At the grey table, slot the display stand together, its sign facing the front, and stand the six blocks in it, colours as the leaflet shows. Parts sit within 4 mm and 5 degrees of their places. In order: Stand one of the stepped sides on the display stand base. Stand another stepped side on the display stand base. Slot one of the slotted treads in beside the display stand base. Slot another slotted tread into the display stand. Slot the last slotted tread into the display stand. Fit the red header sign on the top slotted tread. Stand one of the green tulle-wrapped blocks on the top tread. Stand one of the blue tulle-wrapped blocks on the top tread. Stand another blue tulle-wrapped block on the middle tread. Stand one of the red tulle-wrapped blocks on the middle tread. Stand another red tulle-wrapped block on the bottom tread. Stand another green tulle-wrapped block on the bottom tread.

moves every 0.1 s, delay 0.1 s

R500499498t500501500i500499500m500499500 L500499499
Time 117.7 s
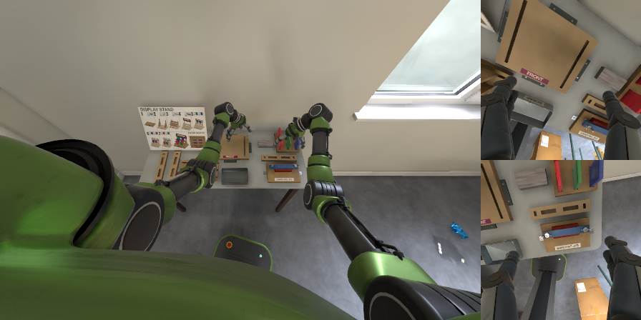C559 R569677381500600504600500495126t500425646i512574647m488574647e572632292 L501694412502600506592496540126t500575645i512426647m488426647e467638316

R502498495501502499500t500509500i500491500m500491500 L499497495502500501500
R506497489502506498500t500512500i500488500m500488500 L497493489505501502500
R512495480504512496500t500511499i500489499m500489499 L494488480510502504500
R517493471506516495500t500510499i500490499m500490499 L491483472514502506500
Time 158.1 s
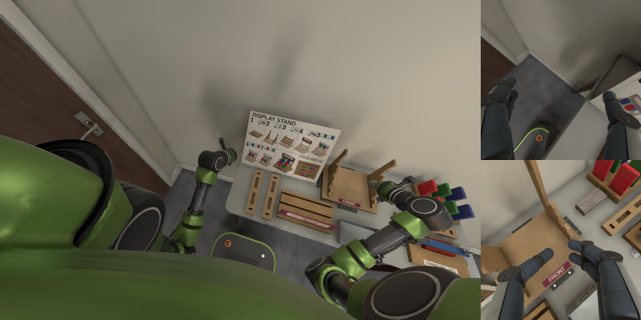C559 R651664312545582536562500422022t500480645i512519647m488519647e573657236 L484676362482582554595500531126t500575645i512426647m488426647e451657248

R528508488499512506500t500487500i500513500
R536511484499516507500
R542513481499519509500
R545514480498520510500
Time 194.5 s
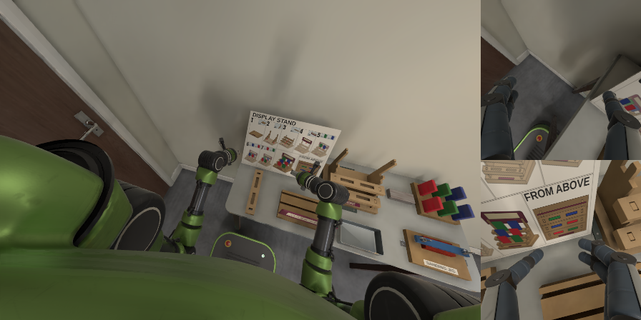C559 R580677333526582551589500455053t500464645i512535647m488535647e558658218 L484676362482582554595500531126t500575645i512426647m488426647e452657248

hold
hold
R500499499
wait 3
R500499499
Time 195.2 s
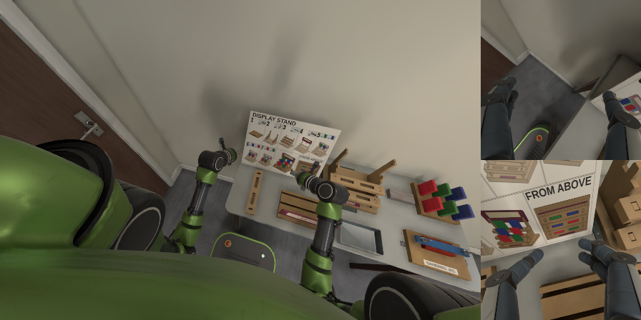C559 R579677333526582551589500455053t500464645i512535647m488535647e558658218 L484676362482582554595500531126t500575645i512426647m488426647e452657248

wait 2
R500499499 B498503500
B493512500
B487524500
B480536501
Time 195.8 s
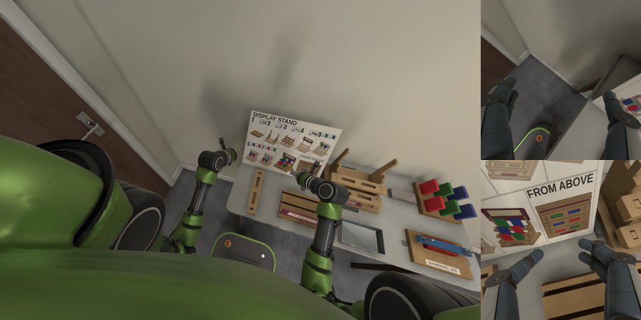C559 R578677333525582551589501455053t500464645i512535647m488535647e557658218 L483676361482582554595501531126t500575645i512426647m488426647e451657248

B474546501
B471552501
B470553500
B471551501
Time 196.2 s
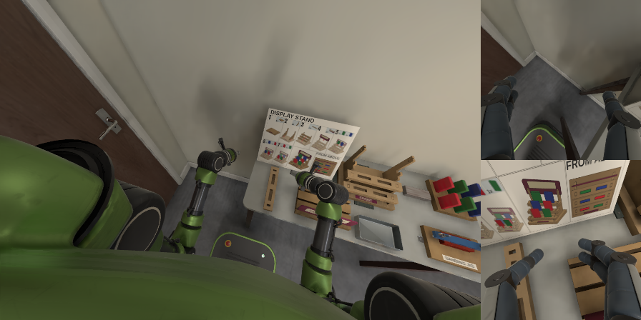C559 R579676333526582551589500455053t500464645i512535647m488535647e562658218 L484676362482582554595500531126t500575645i512426647m488426647e455657249

B474546501
B479538501
B485527500
B493514500
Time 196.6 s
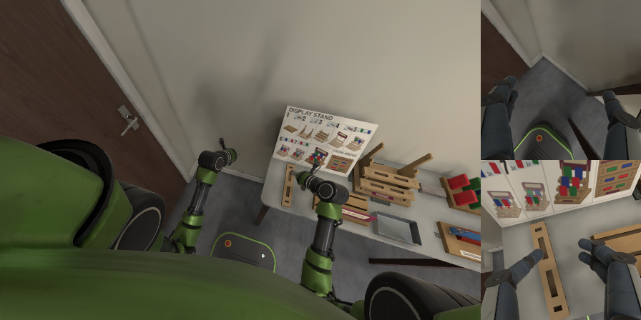C559 R580676334526582551589500455053t500464645i512535647m488535647e562658219 L485676362483582554595500531126t500575645i512426647m488426647e455657249

hold
hold
hold
hold
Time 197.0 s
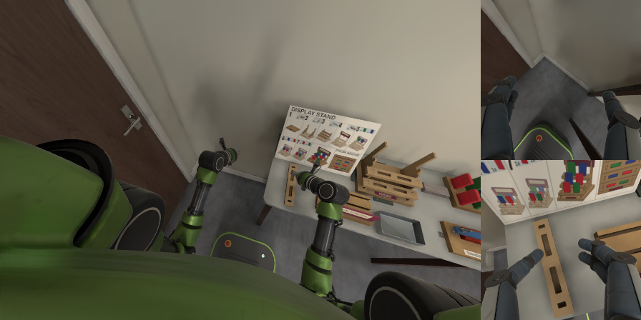C559 R580677333525582551589500455053t500464645i512535647m488535647e558658218 L484676362482582554595500531126t500575645i512426647m488426647e451657248

hold
hold
hold
hold
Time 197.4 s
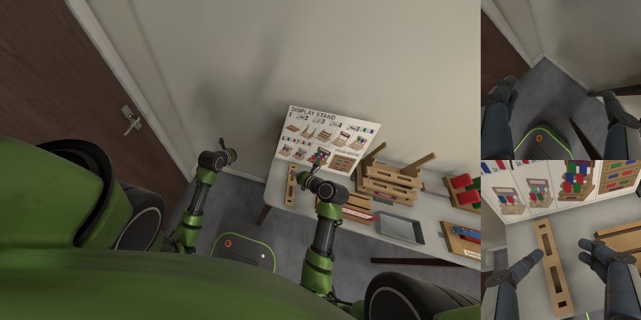C559 R580676333526582551589500455053t500464645i512535647m488535647e559658218 L484676362482582554595500531126t500575645i512426647m488426647e452657248

hold
hold
hold
hold
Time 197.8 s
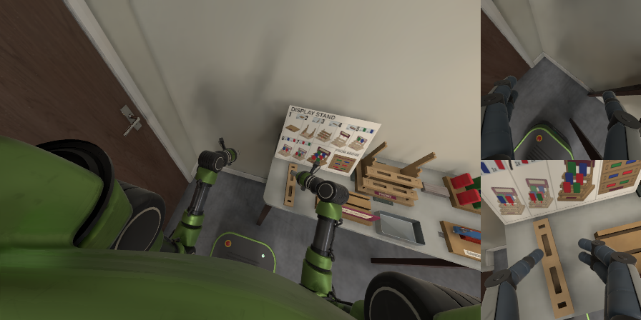C559 R579677333526582551589500455053t500464645i512535647m488535647e558658218 L484676362482582554595500531126t500575645i512426647m488426647e452657248

hold
hold
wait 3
R497502499497498501500
R494506499494496502500
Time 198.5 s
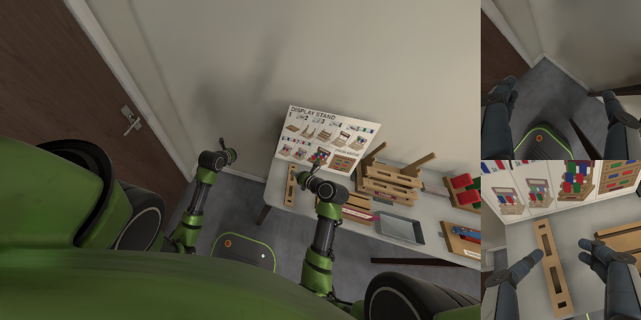C559 R580676333526582551589500455053t500464645i512535647m488535647e558658218 L484676362482582554595500531126t500575645i512426647m488426647e452657248

R490510500490493504500
R487513500487491505500
R486515500485489506500
R485516500484489507500
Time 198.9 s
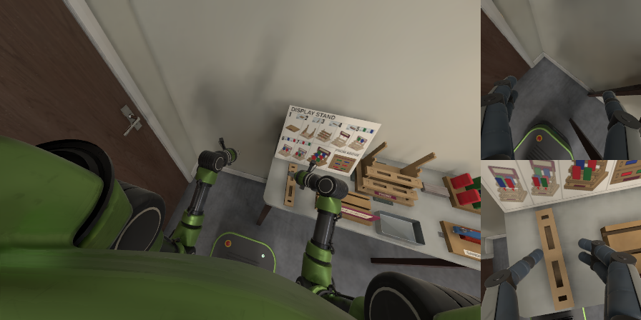C559 R576680333518588543593499462053t500464645i512535647m488535647e560658223 L484676362482582554595500531126t500575645i512426647m488426647e452657248

R487515500485490506500
R489515500487492505500
R493514500492494503500
R496513500
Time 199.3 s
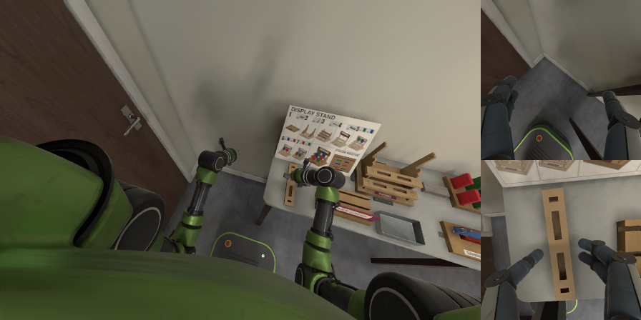C559 R572686333509595529596500473053t500464645i512535647m488535647e562658232 L484676362482582554595500531126t500575645i512426647m488426647e452657248

R498509500498498501500
R499506500
hold
hold
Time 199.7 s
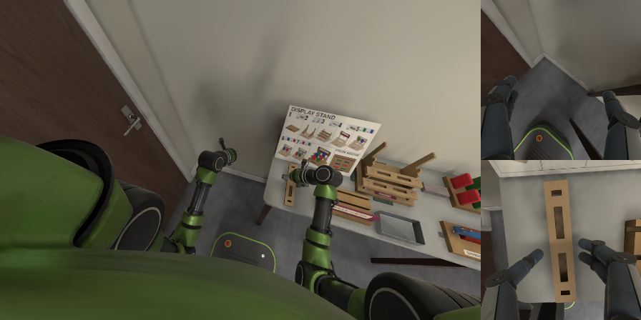C559 R571689333507596527597500475053t500464645i512535647m488535647e563658234 L484676362482582554595500531126t500575645i512426647m488426647e452657248

hold
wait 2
R500507500
R500515501
R501522502
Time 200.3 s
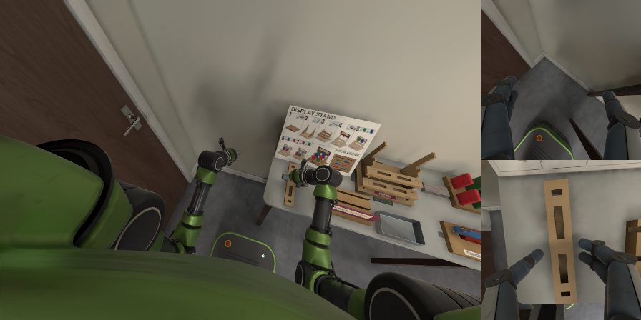C559 R571690334507596527597500475053t500464645i512535647m488535647e563658234 L484676362482582554595500531126t500575645i512426647m488426647e452657248

R501523502
R501520501
R500516501
R500509500
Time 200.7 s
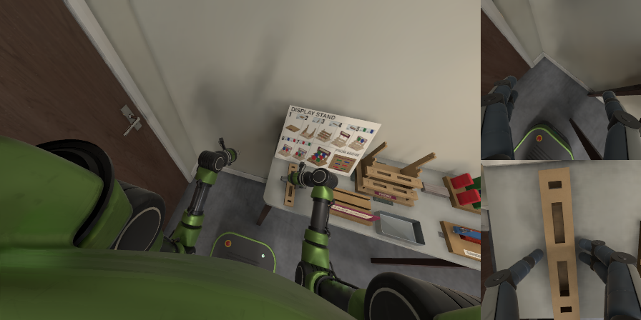C559 R571698334507596527597500475053t500464645i512535647m488535647e563658233 L484676362482582554595500531126t500575645i512426647m488426647e452657248

hold
hold
hold
Rt500504500i500496500m500496500
Rt500505500i500495500m500495500
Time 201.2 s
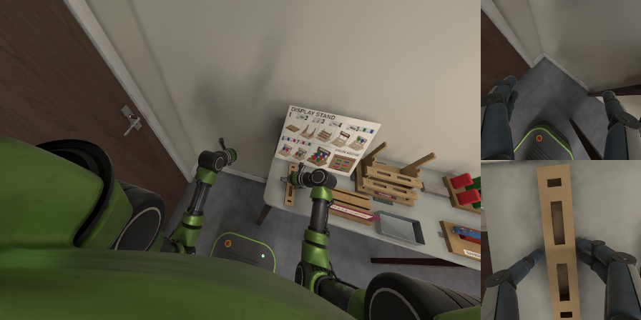C559 R572699335507596527597500475053t500464645i512535647m488534646e563658233 L484676362482582554595500531126t500575645i512426647m488426647e452657248

Rt500505500i500495500
Rt500505500i500494500
Rt500500501i500494500
Rt500499500i500499500
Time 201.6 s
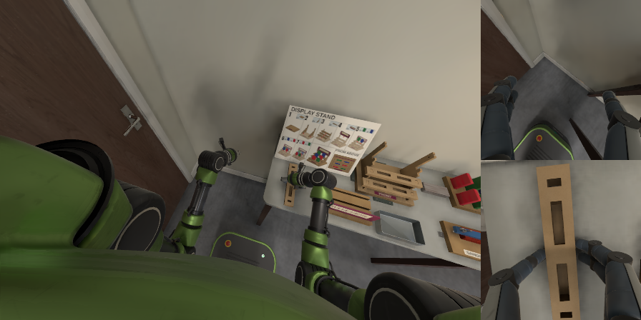C559 R572699335508596527597499475045t500469646i512529647m488534646e563658233 L484676362482582554595500531126t500575645i512426647m488426647e452657248

Rt500504499i500497499m500498500
Rt500511497i500493498m500494499
Rt500517495i500488497m500489498
Rt500516495i500486496m500487498
R499499499t500515496i500483496
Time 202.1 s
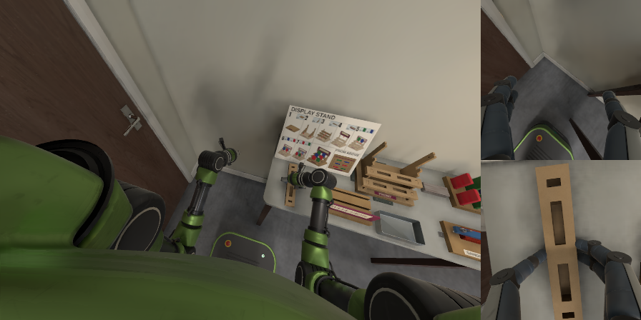C559 R572699335507596527597499475040t500472645i512529647m488531646e563658233 L484676362482582554595500531126t500575645i512426647m488426647e452657248

R500490499
R502480499500501501500
R511471498501505500500
R522469496500510500500
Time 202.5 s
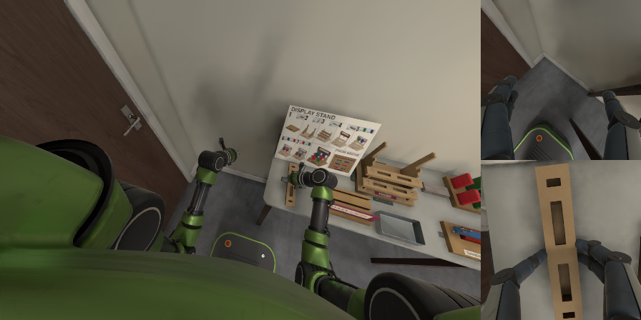C559 R572697335507596527597500475039t500473645i512529647m488530646e563658233 L484676362482582554595500531126t500575645i512426647m488426647e452657248

R537468494500516500500
R549467492500520500500
R557465491500523500500
R560465490500525500500
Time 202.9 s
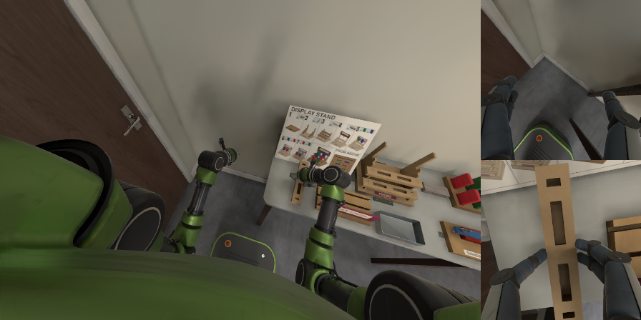C559 R582687333511596525592500461039t500472645i512529647m488530646e564658235 L484676362482582554595500531126t500575645i512426647m488426647e452657248

R561464490500525500500
R561464490500525499500
R561465490500525499500
R561465491500525499500
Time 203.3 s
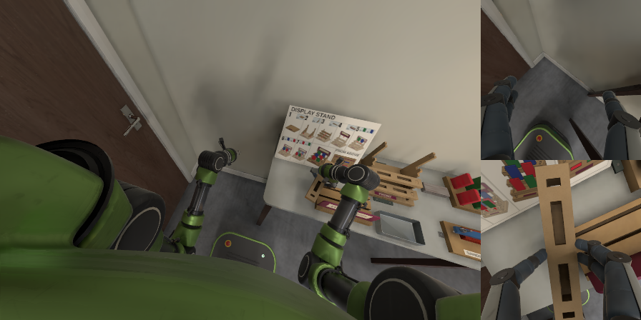C559 R602675330517596522577501436039t500472645i512529647m488530646e567658239 L484676362482582554595500531126t500575645i512426647m488426647e452657248

R562468493500525499500
R563471496500525499500
R564477500500525499500
R565483504500525499500
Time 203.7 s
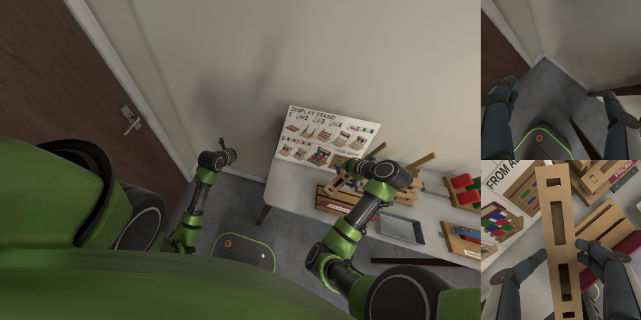C559 R623665328522596516556501417039t500472645i512529647m488530646e575656246 L484676362482582554595500531126t500575645i512426647m488426647e451657248

R567489509500525500500
R568494513500525500500
R569497515500525499500
R569498516500525499500
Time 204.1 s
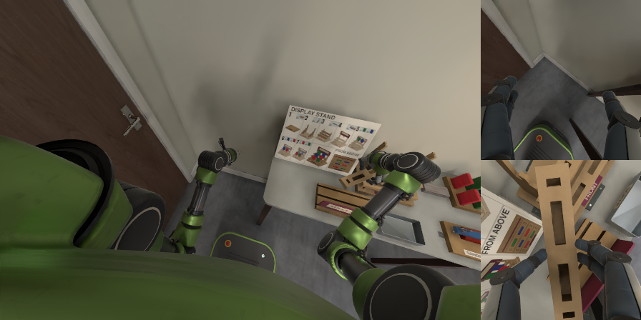C559 R646661331525596509530501405039t500472645i512529647m488530646e586651255 L484676362482582554595500531126t500575645i512426647m488426647e451657248

R568499516500525499500
R568498516500525499500
R568499516500525499500
R567499517500524498500
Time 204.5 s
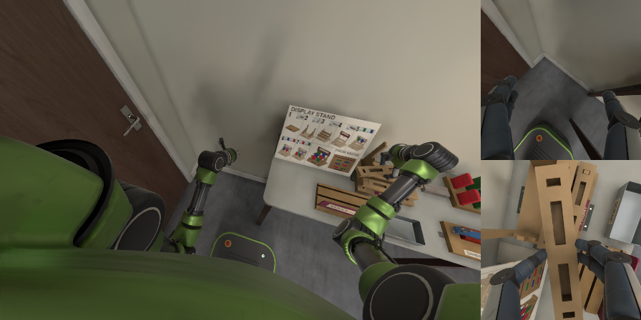C559 R669661336526596500501500400039t500472645i512529647m488530646e598643264 L484676361482582554595500531126t500575645i512426647m488426647e451657248

R561502518500521498500
R551505518500517498500
R534508517501511499500
R519510515501506499500
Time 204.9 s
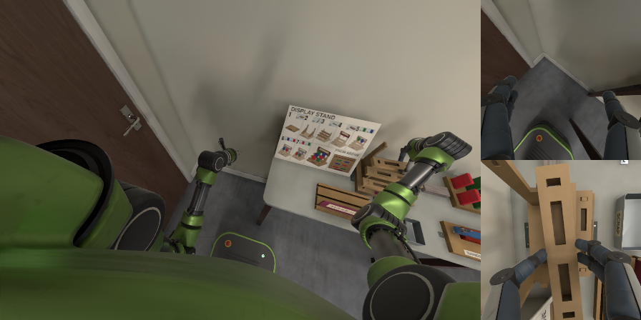C559 R690661342526596493476499403039t500472645i512529647m488530646e610631273 L484676361482582554595500531126t500575645i512426647m488426647e451657247

R507507510
hold
hold
hold
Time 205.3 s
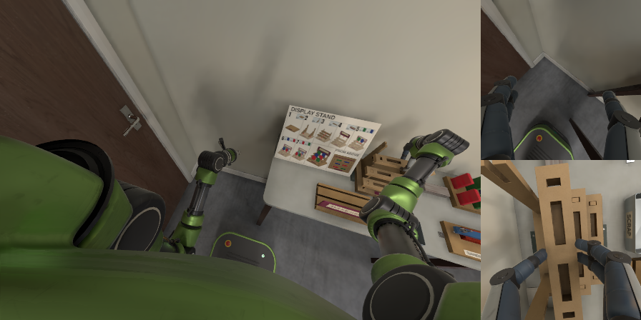C559 R695664346526596492470500404039t500472645i512529647m488530646e613627276 L484676361482582554595500531126t500575645i512426647m488426647e451657247

R498499500
hold
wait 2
R497498500
hold
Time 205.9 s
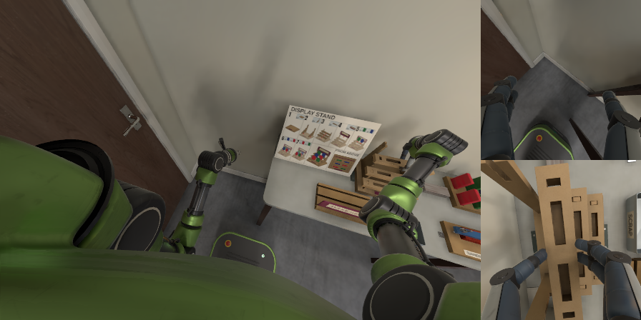C559 R695665347526596492471500404039t500472645i512529647m488530646e613627276 L484676361482582554595500531126t500575645i512426647m488426647e451657247

hold
hold
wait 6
R501501503499502500500
R502505507498503501500
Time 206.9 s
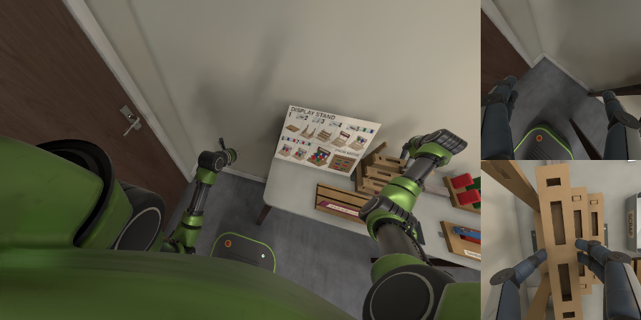C559 R695665347526596492471500404039t500472645i512529647m488530646e612627276 L484676361482582554595500531126t500575645i512426647m488426647e451657247

R502507507
R501508504
R499506501
R499504500500500500500
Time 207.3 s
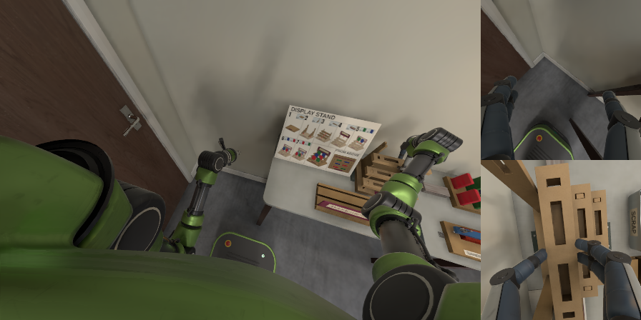C559 R696667349525596489468498405039t500472645i512529647m488530646e614624278 L484676361482582554595500531126t500575645i512426647m488426647e451657247

hold
hold
hold
hold
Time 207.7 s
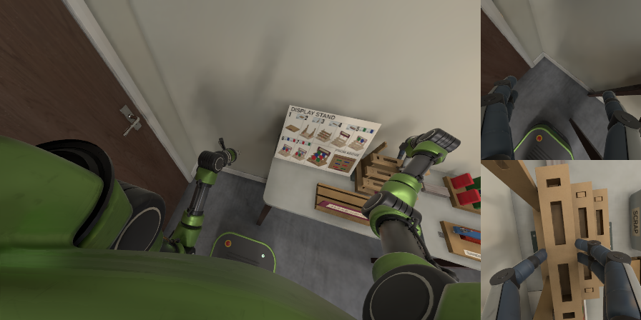C559 R696668349525596489468498405039t500472645i512529647m488530646e614624279 L484676361482582554595500531126t500575645i512426647m488426647e451657247

R498503499
R498507499
R498509499
R499508499
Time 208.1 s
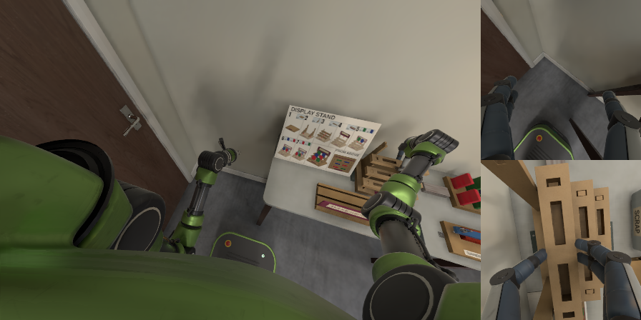C559 R695670349525596489468498405039t500472645i512529647m488529646e614624279 L484676361482582554595500531126t500575645i512426647m488426647e451657247

hold
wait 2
Rt500511498i500487497m500493499
R499500499t500504499i500496499m500498499
Rt500499500i500501500m500501500
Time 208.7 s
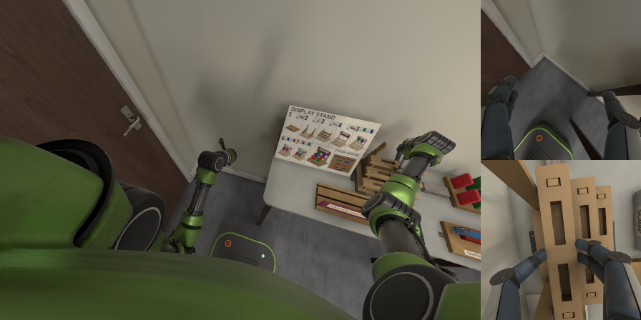C559 R696672349525596489468498405040t500472645i512529647m488530646e614624279 L484676361482582554595500531126t500575645i512426647m488426647e451657247

Rt500498500i500502500m500502500
Rt500497500i500503500m500503500
Rt500496500i500504500m500504500
Rm500503500
Rt500497500i500503500m500501500
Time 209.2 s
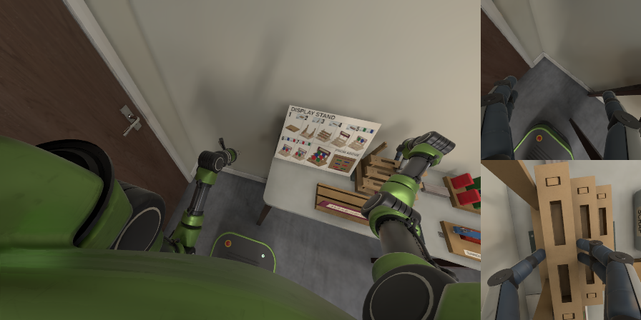C559 R696672349525596489468498405047t500468645i512532647m488533646e613624278 L484676361482582554595500531126t500575645i512426647m488426647e451657247

R498496499
R497488500t500498501i500501500m500500501
R495479500
R489475496500500499500
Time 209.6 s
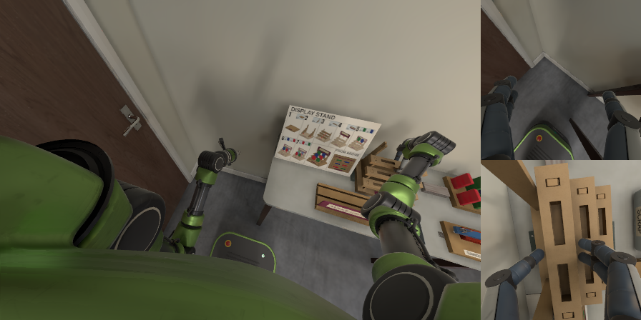C559 R695671349525596489468498405052t500465645i512535647m488534646e613624278 L484676361482582554595500531126t500575645i512426647m488426647e451657247

R481477490499500498500
R469487481499500497500
R459495473498500496500
R450502467498500495500m500501500
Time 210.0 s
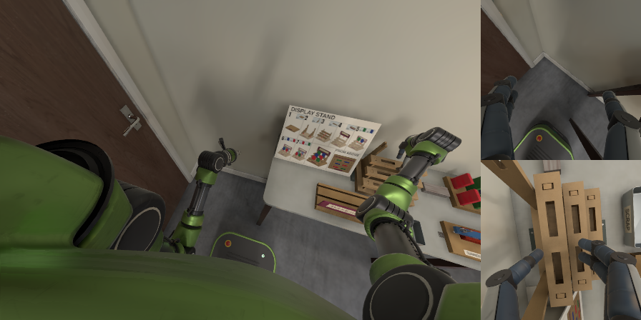C559 R690664346527596489468498405053t500464646i512535647m488534647e610629276 L484676361482582554595500531126t500575645i512426647m488426647e451657247

R446504463498500494500
R443505461498500494500
R443505460498500494500
R443505460498500494500
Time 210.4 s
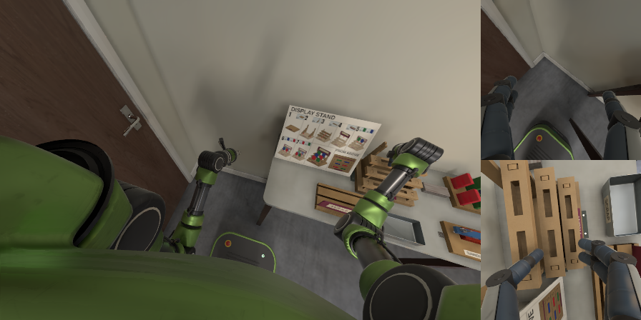C559 R674665335533594488469499405053t500464646i512535647m488535647e595644266 L484676361482582554595500531126t500575645i512426647m488426647e451657248

R443506460498500494500
R443506460498500494500
R443506461497500493500
R443505461497500493500
